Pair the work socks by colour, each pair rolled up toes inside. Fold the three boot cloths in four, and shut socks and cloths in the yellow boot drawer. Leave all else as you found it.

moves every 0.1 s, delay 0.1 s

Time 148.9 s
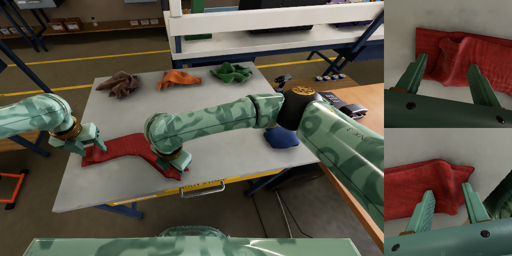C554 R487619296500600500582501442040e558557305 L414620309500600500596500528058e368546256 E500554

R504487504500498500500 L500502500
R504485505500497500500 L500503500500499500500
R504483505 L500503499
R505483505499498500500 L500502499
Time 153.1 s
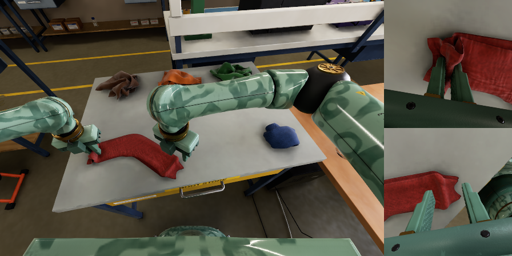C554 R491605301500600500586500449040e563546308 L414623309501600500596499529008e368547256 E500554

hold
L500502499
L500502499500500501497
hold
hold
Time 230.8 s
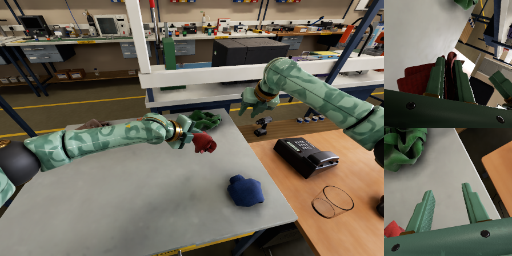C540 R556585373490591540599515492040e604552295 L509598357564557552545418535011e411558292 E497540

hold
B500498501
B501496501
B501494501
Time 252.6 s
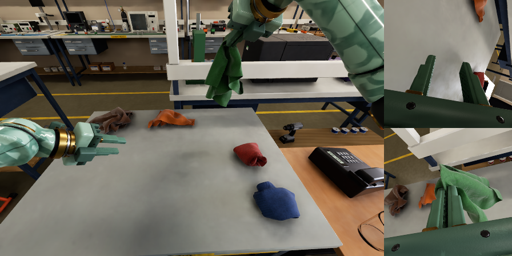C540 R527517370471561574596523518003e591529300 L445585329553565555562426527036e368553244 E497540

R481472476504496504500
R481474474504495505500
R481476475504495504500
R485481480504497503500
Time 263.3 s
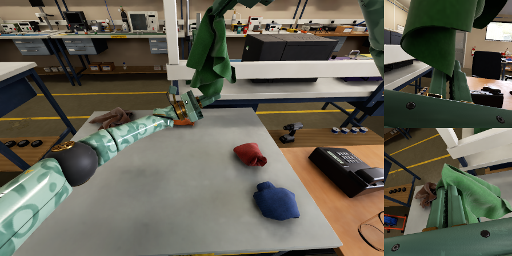C540 R515501355459550576591530529003e590522300 L525560369591466522527513405003e438563296 E497540

hold
hold
hold
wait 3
R506500499500499499500 L496497501501497501500
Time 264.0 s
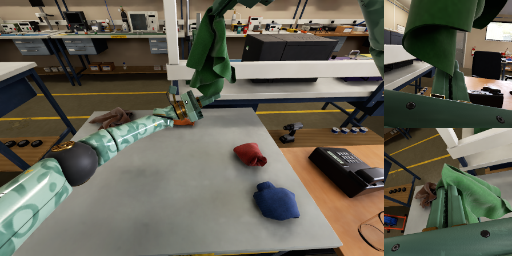C540 R515501355459550576591530529003e590522300 L525560369591466522527513405002e438563296 E497540

R512501499501498499500 L492494502501492502500
R518502499502497499500 L488491502500488504500
R521504500502496498500 L485489502500486505500
R522505500502496498500 L482486502501485505500
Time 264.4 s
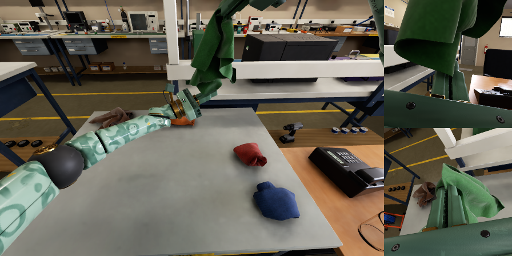C540 R521502355457549576590528533003e594524299 L521557370589470534539514409002e430564295 E497540

R521507499502496498500 L482485502501484505500
R520508498502496498500 L482485502501484506500
R519509498502496498500 L482485502501485506500
R519511499502496498500 L481483501499486508500
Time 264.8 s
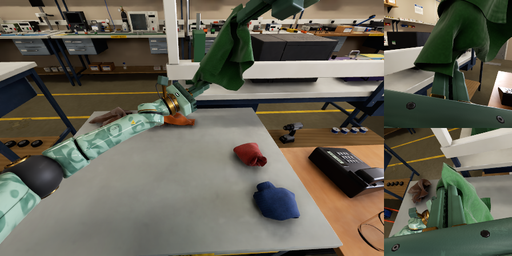C540 R531506355454548575589523540003e604531295 L512550371580478556560521422002e417569290 E497540

R519513499503496498500 L482483499498489511500
R518515497503496498500 L482482496497490513500
R517517496503496498500 L481480495496491514500
R515519496502495498500 L482480494495491514500
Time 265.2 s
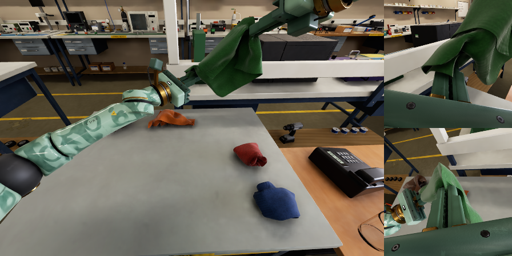C540 R539513354451546574587519546003e611539290 L504543370573494568567529431002e408560289 E497540

R511520496502495498500 L483480494496491514500e484463500
R506519495502496498500 L484481492497494515500e486460499
R502518494502496498500 L485482491498497516500
R499518493502496498500 L486483489498499517500
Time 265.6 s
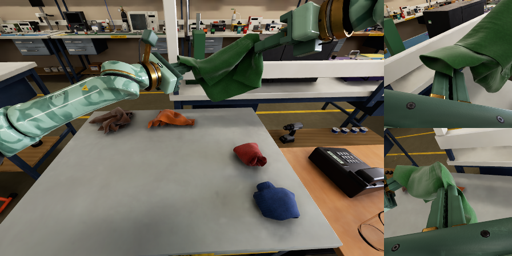C540 R542521352447545572584515552003e616546285 L497534367565513575565541436002e401543289 E497540

R498518493502496498500 L488483487498500517500
R498517493502496498500 L488483486499500517500
R497517492502496499500 L489484486499500517500
R496517493502496499500 L490486486499501517500
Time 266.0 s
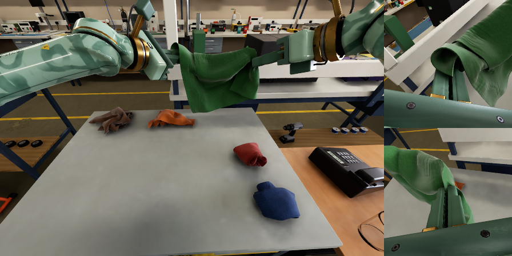C540 R541529349444544570581511557003e619551281 L492528361560530574553555435002e398525285 E497540

R496515494502497498500 L492488487499501517500
R496514495502497498500 L493489488500501517500
R496513495502497499500 L494490488502502516500
R495512496502497499500 L495490489503502516500
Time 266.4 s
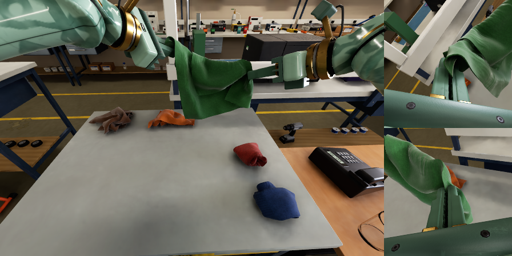C540 R540536347442544569579507561003e621555279 L489523356552544573536566435002e398515282 E497540

R493512496502497499500 L495490490504503516500
R492512496501497498500 L496491490504503516500e505481494
R492511496501497498500 L496492490504503516500
R492510496502497499500 L496492490504503516500
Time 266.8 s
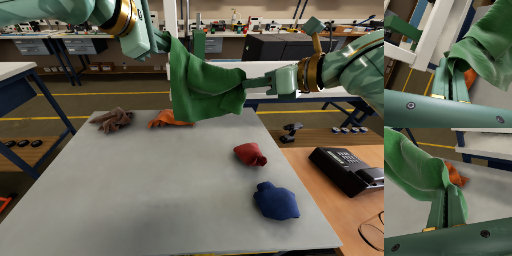C540 R537541346440544567576504565003e620558278 L487519352544551574516577438002e400507279 E497540

R490510496502497499500 L496493491504503516500
R489509497502497499500 L497494491504503516500
R490508498501498499500 L498496492504502515500
R492506498501498499500 L498497493503502512500
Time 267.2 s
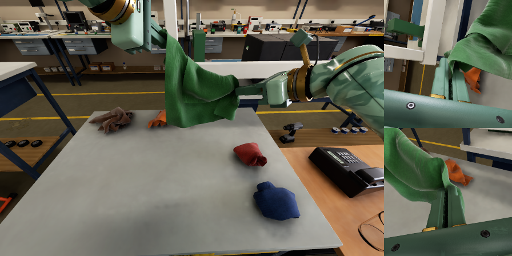C540 R533545345438543566574501568003e619561278 L485517349536555575497581442002e401503278 E497540

R494503498 L499498495502502509500
R496501499 L500499497501501505500
L500499499
hold
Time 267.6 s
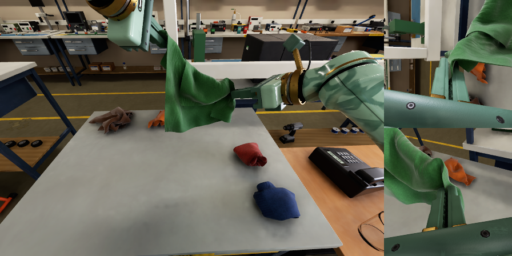C540 R531546345438543566573500569003e618562279 L485517347531557576487582444002e403500277 E497540

hold
hold
hold
hold
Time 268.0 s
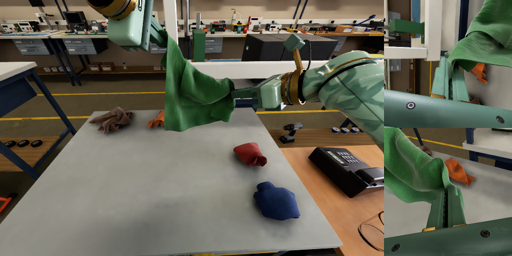C540 R531546345438543566573500569003e618562279 L485517347531557576487582444002e403500277 E497540

hold
hold
hold
hold
hold
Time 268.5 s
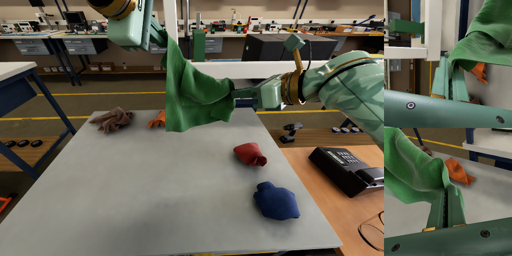C540 R531546345438543566573500569003e618562279 L485517347531557576487582444002e403500277 E497540

hold
hold
R500500499500500500540
R500500499501500500540
R500499500501500500540
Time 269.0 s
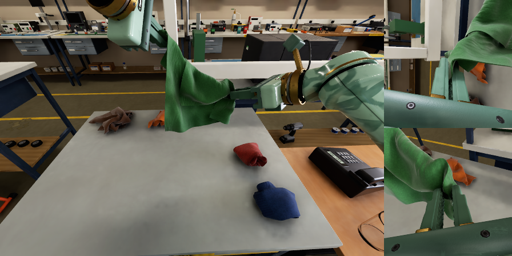C540 R531546345438542566573500569042e618563279 L485517347531557576487582444002e403500277 E497540

R500499500500500500517
hold
hold
hold
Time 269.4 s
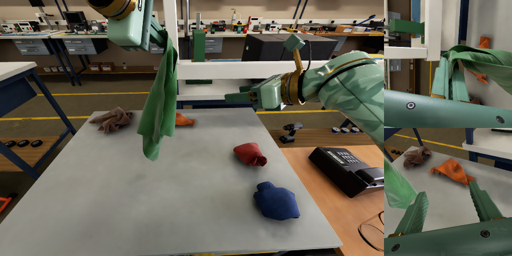C540 R531546345438542566573500569059e618562279 L485517347531557576487582444002e403500277 E497540

hold
hold
hold
hold
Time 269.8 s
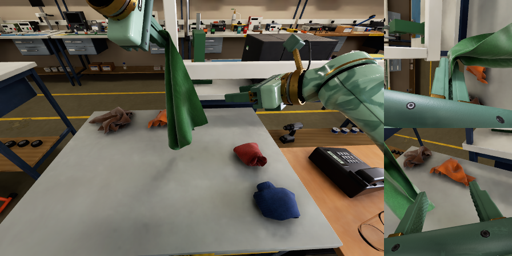C540 R531546345438542566573500569059e618562279 L485517347531557576487582444002e403500277 E497540

hold
R500500499e498504500
R501504497501498501500
R503509496503496503500
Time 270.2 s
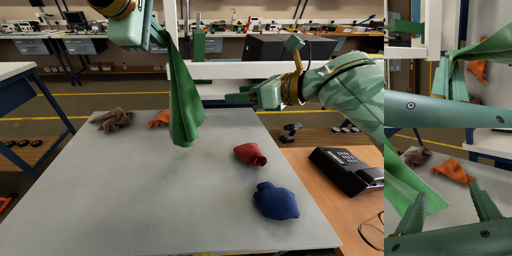C540 R531547344437542565572500569059e618564278 L485517347531557576487582444002e403500277 E497540

R506513495504495506500
R507516494505494507500
R508517493506494507500
R508518493507493507500
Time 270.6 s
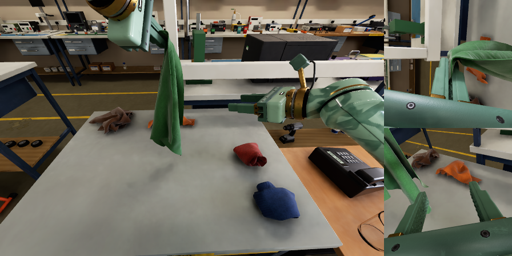C540 R534554342428531562566501575059e623571267 L485517347531557576487582444002e403500277 E497540

R508517493506493507500
R508517493506493508500
R508518493506493508500
R508517494506494507500
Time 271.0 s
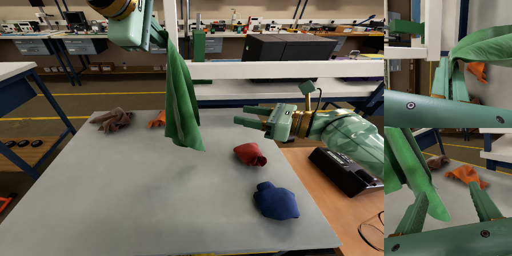C540 R537561339420519557558501581059e626575259 L485517347531557576487582444002e403500277 E497540

R507514495505495505500
R504509496503497504500
R501504497502498502500
R500501499
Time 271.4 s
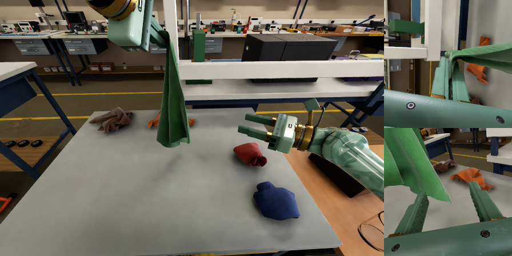C540 R539566338415509553553500585059e625581251 L485517347531557576487582444002e403500277 E497540

hold
hold
hold
hold
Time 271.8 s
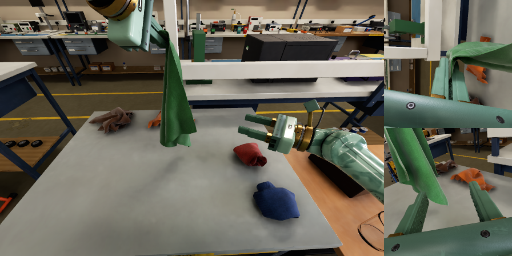C540 R539567338415509552552500585059e625582251 L485517347531557576487582444002e403500277 E497540

hold
hold
hold
hold
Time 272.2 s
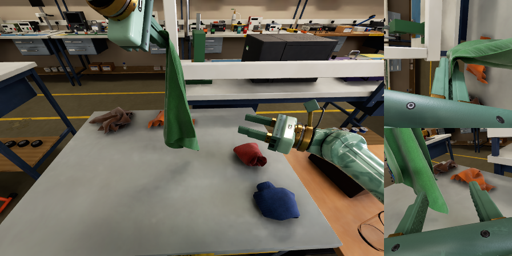C540 R539567338415509552552500585059e625582251 L485517347531557576487582444002e403500277 E497540

hold
hold
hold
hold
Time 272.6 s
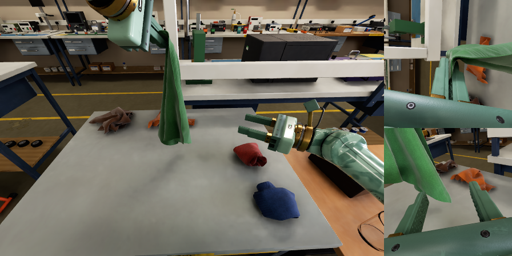C540 R539567338415509552552500585059e625582251 L485517347531557576487582444002e403500277 E497540

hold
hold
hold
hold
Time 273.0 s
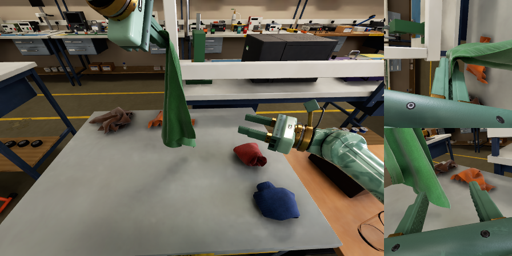C540 R539567338415509552552500585059e625582251 L485517347531557576487582444002e403500277 E497540

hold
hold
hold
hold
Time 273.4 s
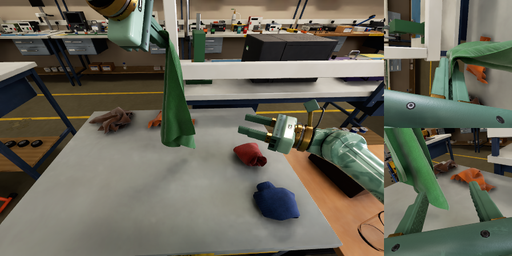C540 R539567338415509552552500585059e625582251 L485517347531557576487582444002e403500277 E497540

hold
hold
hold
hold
